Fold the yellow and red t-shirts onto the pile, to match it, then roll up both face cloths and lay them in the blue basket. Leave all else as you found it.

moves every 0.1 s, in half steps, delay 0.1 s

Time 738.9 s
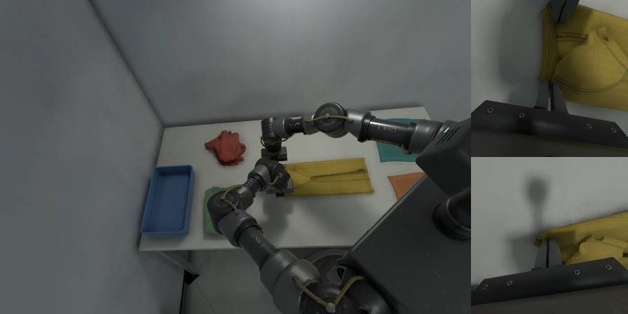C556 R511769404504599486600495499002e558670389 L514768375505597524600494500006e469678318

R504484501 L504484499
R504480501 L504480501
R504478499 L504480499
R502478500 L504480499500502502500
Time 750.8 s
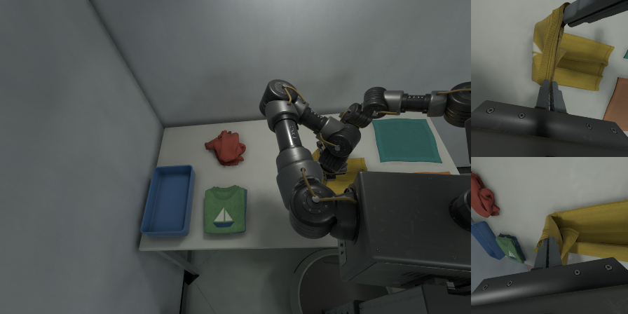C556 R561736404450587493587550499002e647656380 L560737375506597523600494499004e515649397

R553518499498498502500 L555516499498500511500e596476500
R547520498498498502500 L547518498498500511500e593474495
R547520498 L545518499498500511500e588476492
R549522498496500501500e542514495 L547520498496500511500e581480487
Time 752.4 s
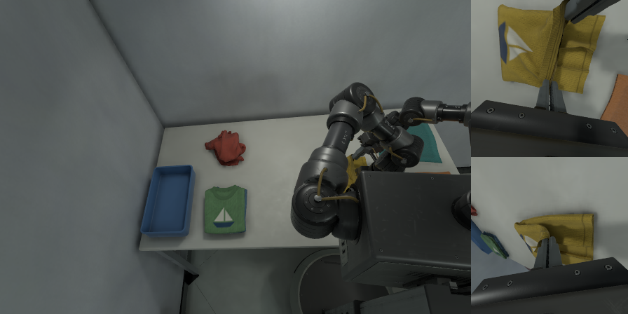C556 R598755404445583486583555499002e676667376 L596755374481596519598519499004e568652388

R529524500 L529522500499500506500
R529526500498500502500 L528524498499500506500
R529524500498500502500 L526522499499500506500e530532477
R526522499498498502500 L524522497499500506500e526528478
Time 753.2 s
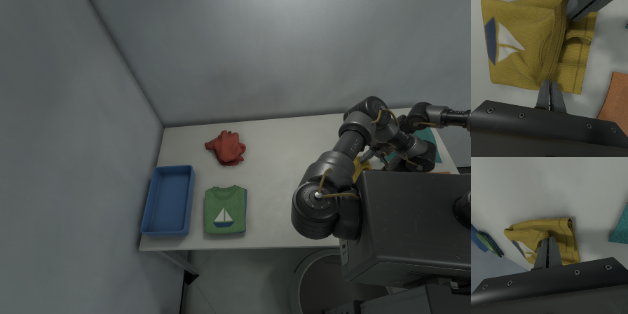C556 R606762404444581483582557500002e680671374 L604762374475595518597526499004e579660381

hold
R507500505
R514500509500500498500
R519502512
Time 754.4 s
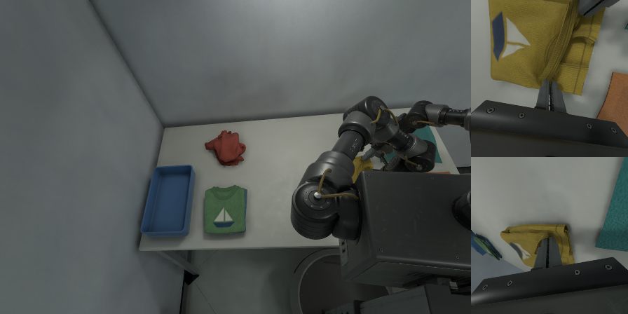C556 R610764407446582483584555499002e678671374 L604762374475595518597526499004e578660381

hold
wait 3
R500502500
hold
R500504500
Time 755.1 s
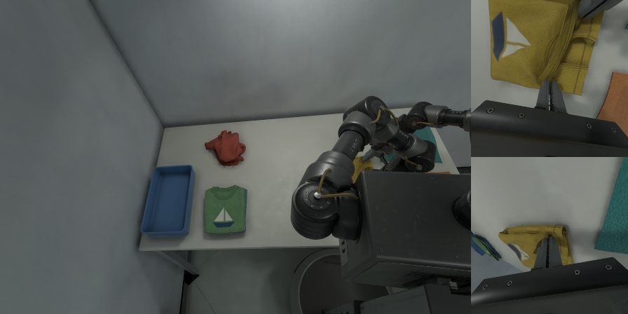C556 R611765407446582483584555499002e678672374 L604762374475595518597526499004e578660381

hold
hold
R498502500
R498504500
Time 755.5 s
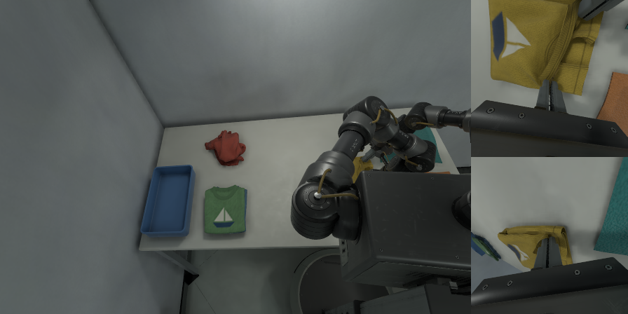C556 R611766407446582483584555499002e678672374 L604762374475595518597526499004e578660381

hold
R500502500
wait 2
R500502500
L502500500
R500504500 L511500502497498496500
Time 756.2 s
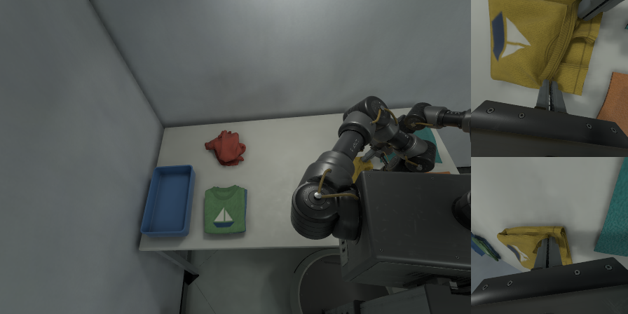C556 R610767407446582483584555499002e678673374 L604762374475595518597526499004e578660381

L517500503496498493500
R500504500 L519498504498498490500
L517498505498500490500
R500504500 L519498504498500490500
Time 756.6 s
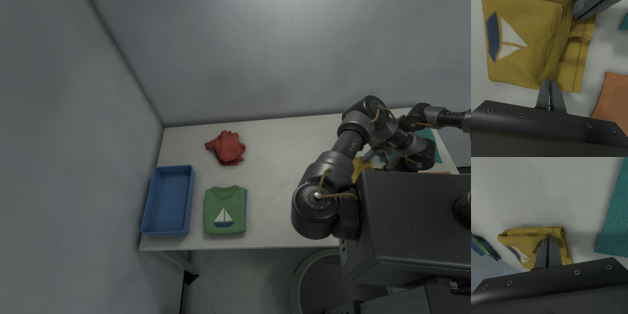C556 R611767407446582483583555499002e677673374 L607762374479596517598522499004e577660382

L519500504498500490500
L519500504498500492500
R500504500 L519500504496500493500
L519498504496500491500
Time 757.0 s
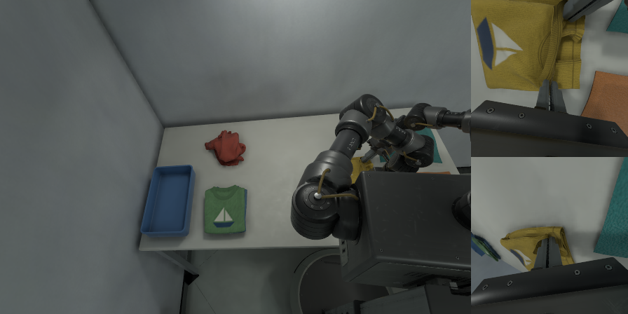C556 R611767407445582483583555499002e677673374 L610762375485598515599516499004e576659383

L515498505498498492500
hold
L504500501500500498500
hold
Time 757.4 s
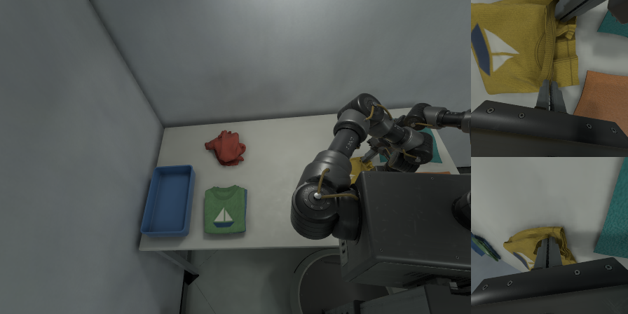C556 R610767407445582483583555499002e677673374 L613762376489598514599511500004e575659384

hold
hold
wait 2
L493502497501500504500
L487504495499500506500
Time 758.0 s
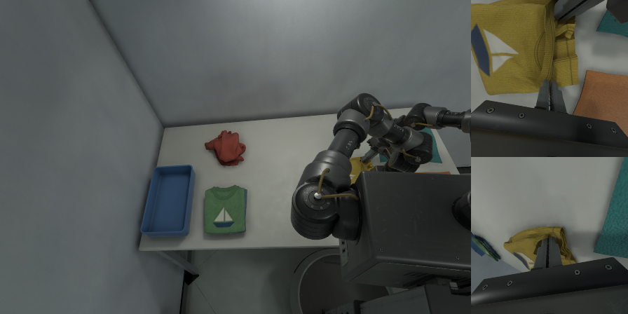C556 R611767407445582483583555499002e677673374 L614762376489598514599511499004e574659384

L484506491499500506500
L484506491499500506500
L484504491500500508500
L484504493500500508500
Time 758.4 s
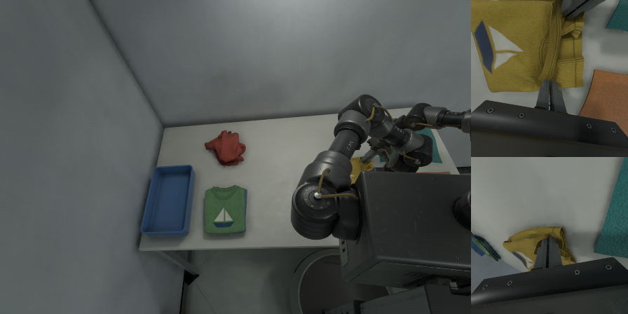C556 R610767407445582483583555499002e677673374 L611763374485598514599515499004e575660383

L484504493500500508500
L484504493502500508500
hold
L495502497
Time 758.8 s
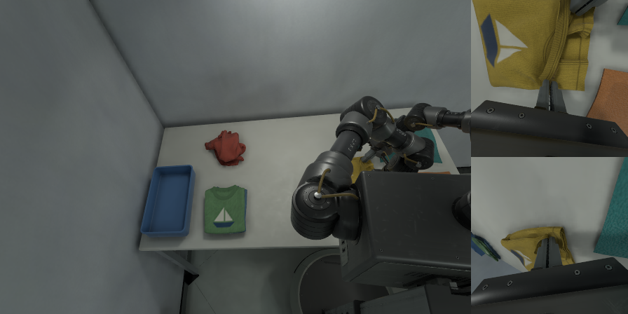C556 R610767407445582483583555499002e677673374 L608763373480597514598520499004e577661382

hold
L500502500498500500500
hold
hold
hold
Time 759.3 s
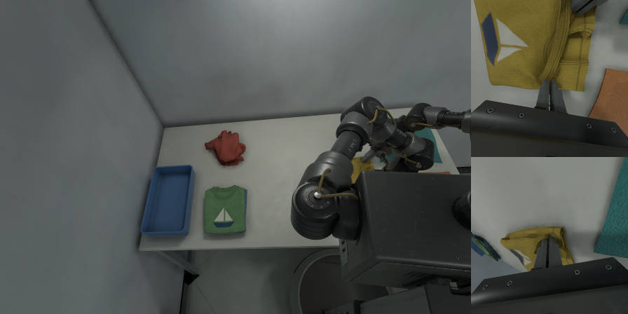C556 R611767407445582483583555499002e677673374 L607763373480597514598521499004e577661382

R500504500500500498510 L500500500500500502510
R500502500500500498508 L500500500501500504505
R502500500 L502500500
R508502498500500498503 L504502499499500504493
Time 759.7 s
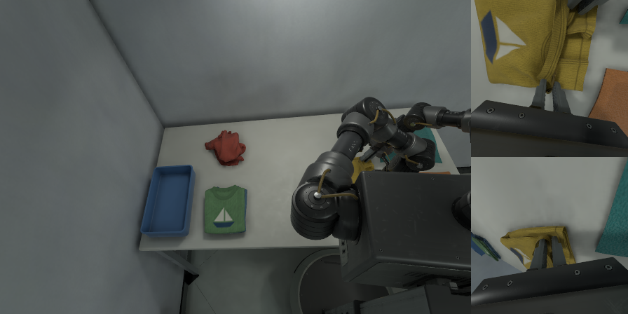C556 R610766407446582483584555499011e677673374 L607763373478597515598522499013e578661381

R506498501 L504502501499500504505
R508496500502500498500 L506500501498500502509
R512494499501500496500 L513498501500500498500
R516492499500500492500 L520496500501500494500
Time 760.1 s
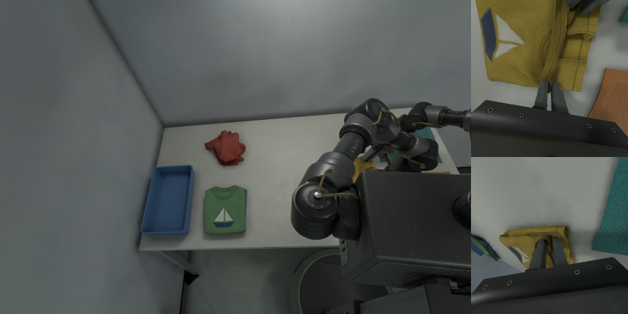C556 R612766407447583483584554499014e678672374 L609764373477596514597524499014e579661380

R523488501500500492500 L526494499500500490500
R527486501500500492500 L530490498500500490500
R531484500500500492500 L529486500500500490500
R528480498500500490505 L522484499500500490505
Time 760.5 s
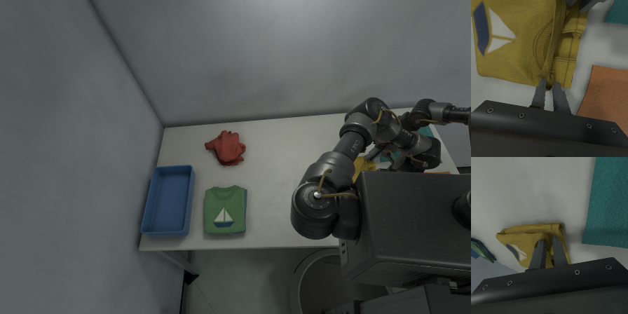C556 R616764407451586483587549499014e680669375 L614762372482597514598518499015e580660380

R526476499501500485500 L508480498500500490500
R525472501504502481509 L497474496500500490508
R521464502506502478500 L487466495500500490500
R521456502505502476503 L481458490500500490504
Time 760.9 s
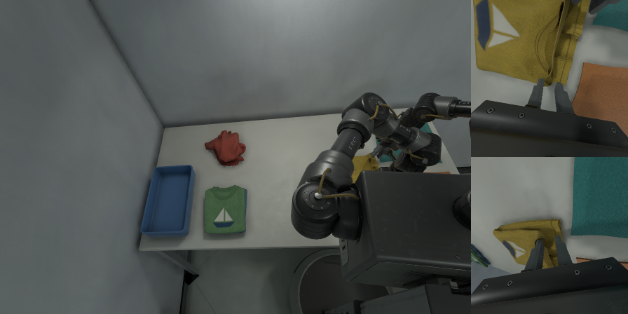C556 R622759407460591486592540499023e683663375 L615758372489598514599511499023e577658382

R518446500505502476500 L472448485500500490500
R518440500505502476504 L464442483500500490503
R518434498505502476500 L456436483500500490500e455438528
R516434499506502478500 L454436483500500490500e463422518
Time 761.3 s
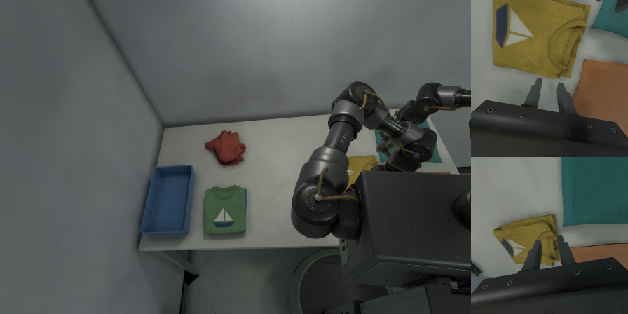C556 R626748407475596490597525499030e683653377 L610747369496599514600504499030e569651388

R510456498503500485500 L467456487e476440511
R504480499 Le491472504
R502500500 L498500498
hold
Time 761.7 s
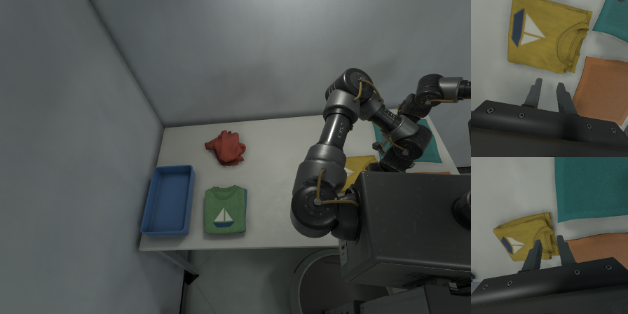C556 R627740407484598492599516499030e681644378 L604740367500599514600500499030e564640390

hold
hold
hold
R498498498
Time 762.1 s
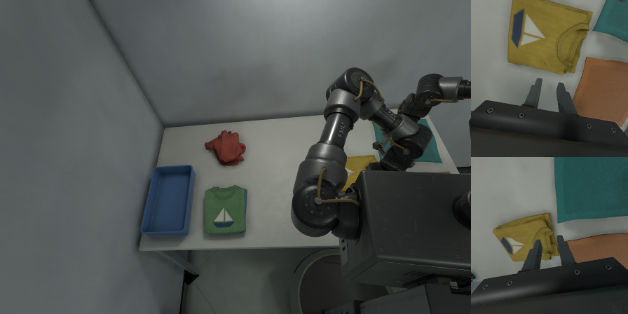C556 R627740407483598492599517499030e681644378 L604740367500599514600500499030e564640390

R498500498
hold
hold
hold
R498500492 L473500508498500490504
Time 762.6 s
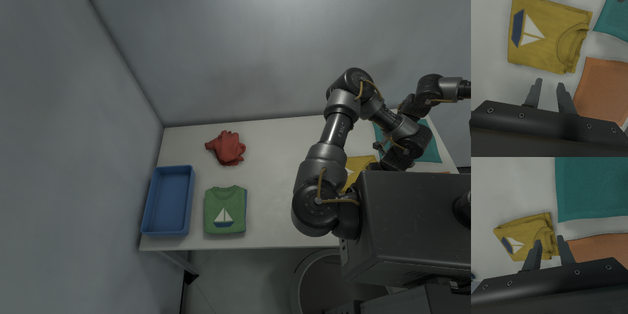C556 R627740407483598492599517499030e681644378 L604740367500599514600500499030e564640390

R497502486502502500503 L448500517496500480508
R494506483504502497500 L430500525495500475500
R490508484504500497504 L432500525494500473503
R492510481504500497500 L438500525494500473500
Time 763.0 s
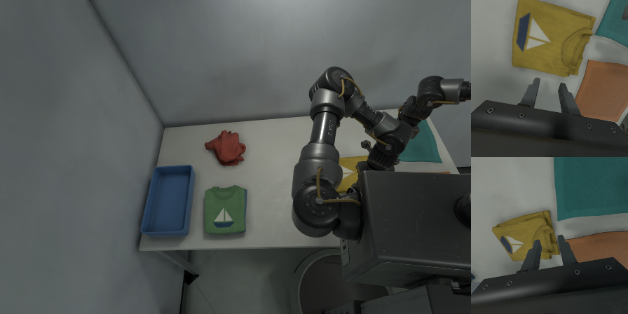C556 R627741405484598493599516499033e682644377 L596740370510599512599490499038e548641395

R496512480504502499500 L446498526495500475504
R495514478504502499500 L454498524493500475500
R494516481504500499503 L459500527493502475500
R492518479504500497500 L461506529495502475500
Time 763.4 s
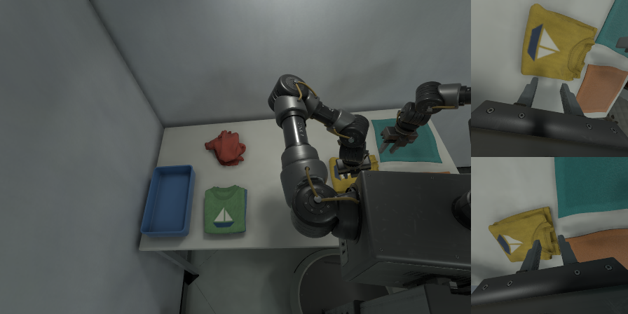C556 R625743401485599496599515499034e683646377 L585740375527596508596473499045e518647398

R490520480 L465512530497502474503
R489524478502500498500 L470522531495502475500
R490528480502500500500 L474532532495502475500
R487532478504500499500 L476542534497502474500
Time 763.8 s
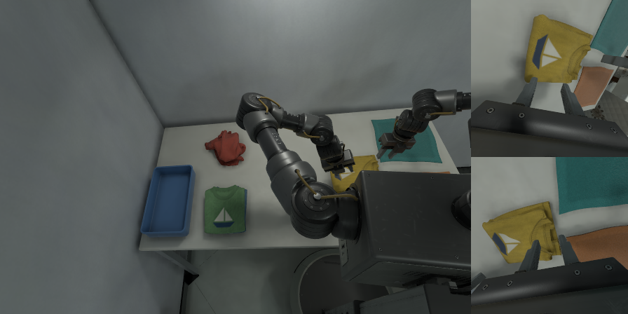C556 R623747397487599497599513499037e682649377 L578742381544590504590456500048e491655391

R487534478504500499503 L477550536497502474500e433552455
R485536479e484522503 L481554537497502474500e453550461
R485536479 L485554534495502475503e469546468
R491524486 L492536522e483532479
